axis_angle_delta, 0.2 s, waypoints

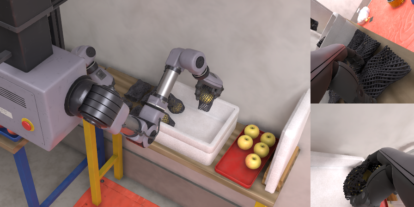R 558 -331 224, -10 3 -99, 80 -59 -10, 56, tips 15 10 124, 24 82 125, 5 81 126, -12 43 56, -28 40 51. L 501 127 39, 26 -4 -97, 16 99 0, 82, tips 15 2 124, 25 -95 125, 5 -95 125, -11 -40 66, -27 -37 59. Base. Camera -651 -794 1376, 63 36 -69, 53 -85 3

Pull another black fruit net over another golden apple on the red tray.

right position: 2.6 4.8 -1.3; rotation: -0.09 -0.66 0.75 5.6; gripper: 4.2; thumb: 0.1 1.4 -0.1; index: -0.1 -0.8 -0.1; middle: 0.0 -0.7 -0.1; ring: 0.0 0.0 0.0; little: 0.0 0.0 0.0
left position: -0.1 -0.1 -1.1; rotation: -0.33 -0.87 0.36 0.1; gripper: 8.1; thumb: 0.0 0.0 0.0; index: 0.0 0.1 0.0; middle: 0.0 0.0 0.0; ring: 0.0 0.0 0.0; little: 0.0 0.0 0.0
